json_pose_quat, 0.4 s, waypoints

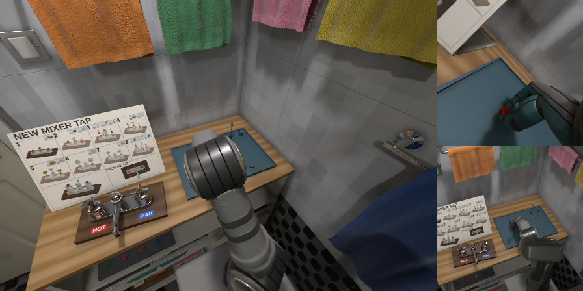R 522 -32 21, 0 0 -100, 100 -7 0, 5, tips 12 27 105, 13 53 105, 6 36 58. Base. Camera 13 122 624, 65 -32 -69, -45 -90 0
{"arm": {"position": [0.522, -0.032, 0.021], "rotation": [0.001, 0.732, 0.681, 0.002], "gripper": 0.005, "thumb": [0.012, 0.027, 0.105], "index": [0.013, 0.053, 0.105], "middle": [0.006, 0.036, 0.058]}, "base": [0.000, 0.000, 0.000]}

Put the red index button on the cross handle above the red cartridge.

{"arm": {"position": [0.522, -0.032, 0.038], "rotation": [0.001, 0.725, 0.689, 0.002], "gripper": 0.000, "thumb": [0.013, 0.038, 0.102], "index": [0.015, 0.041, 0.101], "middle": [0.006, 0.036, 0.055]}}
